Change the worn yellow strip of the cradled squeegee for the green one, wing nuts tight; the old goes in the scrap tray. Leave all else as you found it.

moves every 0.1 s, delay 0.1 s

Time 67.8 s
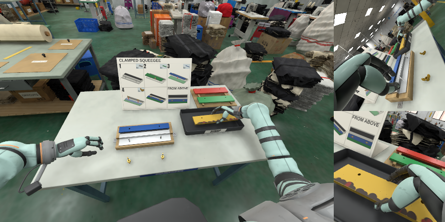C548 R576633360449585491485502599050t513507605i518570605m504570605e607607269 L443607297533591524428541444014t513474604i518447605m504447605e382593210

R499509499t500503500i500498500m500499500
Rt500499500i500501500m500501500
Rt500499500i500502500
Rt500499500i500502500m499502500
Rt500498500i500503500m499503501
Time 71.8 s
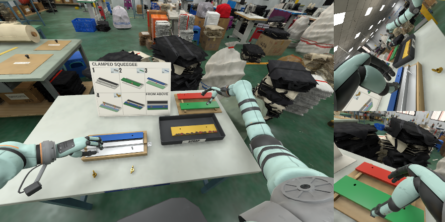C548 R565621389444583492487501599072t513497605i518582605m503581606e594597298 L444607297533591525428541444014t513474604i518447605m504447605e383593210

hold
hold
hold
hold
R488516497
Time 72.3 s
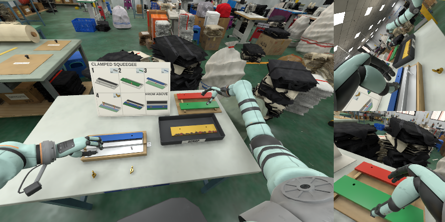C548 R565621389444583492487501599072t513497605i518582605m503581606e594597297 L444607297533591525428541444014t513474604i518447605m504447605e383593210

R478532494501500500500
R483529495
R493519497t500503500i500497500m500498500
R499509498t500505500i500495500m500496500
R500501499m500495500
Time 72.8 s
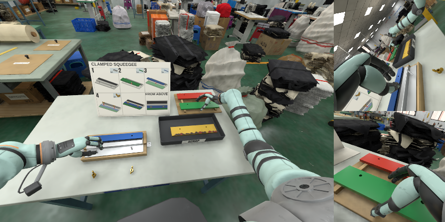C548 R559634387444583492487500599070t513498605i518580605m503581605e589603295 L444607297533591525428541444014t513474604i518447605m504447605e382593210

Rt500504500i500495500m500495500
Rt500504500i500495500m500495500
Rt500505500i500495500m500495500
Ri500495500m500495500
Rt500504500i500495500m500495500
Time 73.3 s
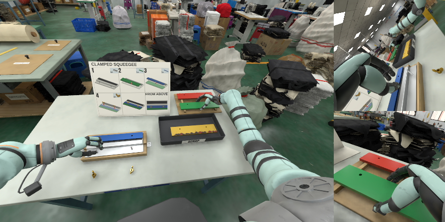C548 R558634388444583492487500599055t513505605i518573605m503573606e589603295 L444607297533591525428541444014t513474604i518447605m504447605e382593210

Rt500504500i500495500m500495500
Rt499500500i499500500m500499500
Rt500505500i500498500
Rt500510500i500495500m500498499
Rt501513499i500493499m500496499
R500493499
R500487499t501512499i500492499m500495499
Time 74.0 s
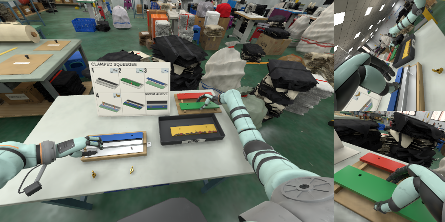C548 R558634387444583492487500599050t513507605i518570605m503570605e589603295 L444607297533591525428541444014t513474604i518447605m504447605e382593210

R500480499
R500475499
R500472499
R500474499
R500484499
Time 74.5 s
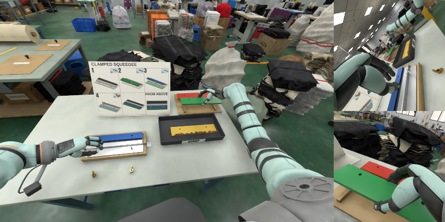C548 R559622388444583493487500599050t513507604i518570605m503570605e592600296 L444607297533591525428541444014t513474604i518447605m504447605e382593210

R500493499
hold
hold
hold
hold
